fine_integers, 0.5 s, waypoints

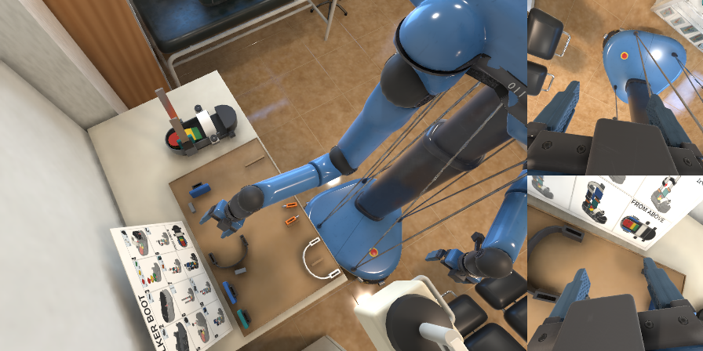R 533 -446 127, 53 -32 -79, 12 -89 45, 76. L 166 216 104, 0 0 -100, 0 -100 0, 94. Base. Camera 563 -198 1121, -26 -22 -94, -63 78 -1
53332,-44599,12677,26128,3380,7145,7583,16560,21568,10448,-31413,0,5,9400,0,0,0

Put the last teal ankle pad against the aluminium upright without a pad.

59129,-39295,12474,21773,11554,4745,7583,16553,21573,10446,-31417,-1,4,9400,0,3,4
